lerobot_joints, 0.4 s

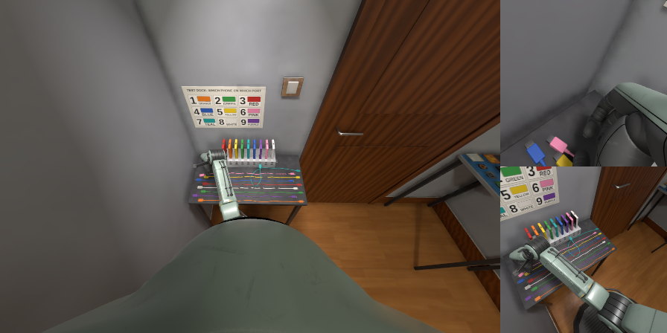R joints -18 21 80 15 -68 -1, 647 274 821, -16 20 -97, 92 38 -7, 10, tips 22 36 129, 24 77 130, 8 53 89, -13 48 80. Torso joints 674. Base. Camera 103 2 1644, 58 1 -82, 2 -100 0
{"j1.pos": -18.3, "j2.pos": 20.9, "j3.pos": 79.5, "j4.pos": 14.7, "j5.pos": -68.0, "j6.pos": -0.8, "grip.pos": 9, "thumb_x.pos": 22.3, "thumb_y.pos": 35.7, "thumb_z.pos": 128.5, "index_x.pos": 23.7, "index_y.pos": 77.4, "index_z.pos": 130.4, "middle_x.pos": 7.9, "middle_y.pos": 52.7, "middle_z.pos": 89.0, "ring_x.pos": -13.3, "ring_y.pos": 48.5, "ring_z.pos": 79.7, "t1.pos": 674.3, "forward.pos": 0.0, "left.pos": 0.0, "turn_left.pos": 0.0}

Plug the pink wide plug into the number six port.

{"j1.pos": -18.5, "j2.pos": 20.0, "j3.pos": 79.2, "j4.pos": 9.9, "j5.pos": -65.9, "j6.pos": -1.2, "grip.pos": 6, "thumb_x.pos": 22.3, "thumb_y.pos": 36.6, "thumb_z.pos": 128.5, "index_x.pos": 23.6, "index_y.pos": 75.3, "index_z.pos": 129.9, "middle_x.pos": 7.9, "middle_y.pos": 52.9, "middle_z.pos": 89.2, "ring_x.pos": -13.3, "ring_y.pos": 48.5, "ring_z.pos": 79.7, "t1.pos": 674.3, "forward.pos": 0.0, "left.pos": 0.0, "turn_left.pos": 0.0}
